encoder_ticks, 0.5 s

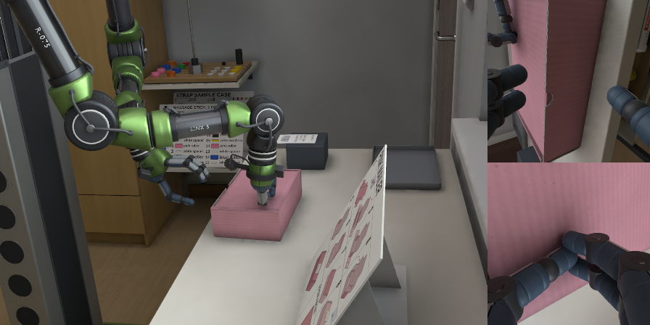R joints -22 10 80 1 -97 -69, 472 32 809, -9 62 -78, 6 78 62, 0, tips 0 -2 144, 12 4 147, -12 5 147. L joints -69 -32 111 -18 -73 70, 291 59 806, 85 -6 -53, -52 4 -85, 64, tips 0 40 146, 12 -40 146, -12 -42 147. Torso joints 679. Base. Camera 734 -1224 1390, -22 90 -36, 97 21 -8
1797,2167,2962,2059,947,1268,0,0,-2,144,12,4,147,-12,5,147,1257,1684,3316,1848,1222,2842,64,0,40,146,12,-40,146,-12,-42,147,679,0,0,2048

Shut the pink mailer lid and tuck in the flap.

1795,2163,3014,2056,896,1271,0,0,1,143,12,-2,144,-12,-1,144,1214,1670,3346,1845,1194,2880,63,0,40,146,12,-40,146,-12,-39,147,679,0,0,2048
